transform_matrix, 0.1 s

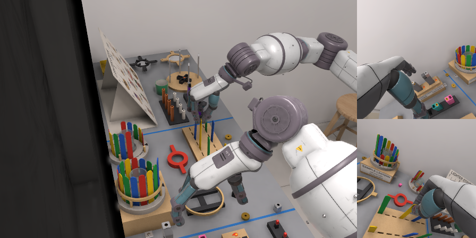R 706 -562 156, 8 -1 -100, 98 -21 8, 0, tips 22 48 153, 25 68 155, 9 54 92. L 858 -54 331, 0 0 -100, -100 0 0, 119, tips 22 14 152, 30 -130 154, 6 -130 154. Base. Camera 1068 451 975, -21 -77 -61, -96 27 -1
right matrix: 0.207 0.975 0.079 0.706 0.978 -0.206 -0.012 -0.562 0.004 0.080 -0.997 0.156; gripper: 0.000; thumb: 0.022 0.048 0.153; index: 0.025 0.068 0.155; middle: 0.009 0.054 0.092
left matrix: 0.001 -1.000 -0.001 0.858 -1.000 -0.001 0.000 -0.054 0.000 0.001 -1.000 0.331; gripper: 0.119; thumb: 0.022 0.014 0.152; index: 0.030 -0.130 0.154; middle: 0.006 -0.130 0.154
base: 0.000 0.000 0.000

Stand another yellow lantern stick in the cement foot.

right matrix: 0.250 0.965 0.078 0.708 0.968 -0.250 -0.016 -0.562 0.004 0.080 -0.997 0.184; thumb: 0.022 0.053 0.151; index: 0.026 0.062 0.153; middle: 0.009 0.054 0.090
left matrix: 0.001 -1.000 0.000 0.858 -1.000 -0.001 0.000 -0.054 0.000 0.000 -1.000 0.331
